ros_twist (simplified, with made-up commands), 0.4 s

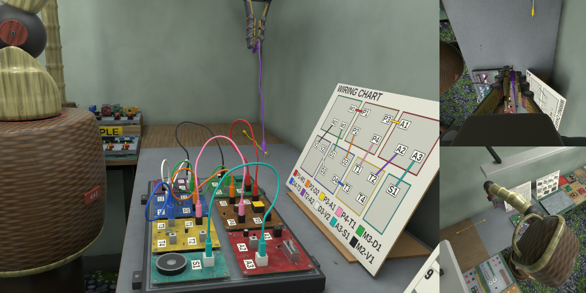R 524 367 1184, -1 -14 -99, 92 38 -6, 11. Base. Camera 711 -701 1160, -25 93 -26, 96 26 1

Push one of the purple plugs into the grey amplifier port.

twist: {linear: {x: 0.062, y: -0.189, z: -0.005}, angular: {x: 0.19, y: 0.15, z: 1.13}}
gripper: {position: 0.008}
cmd_vel: {linear: {x: 0.000, y: 0.000}, angular: {z: 0.000}}
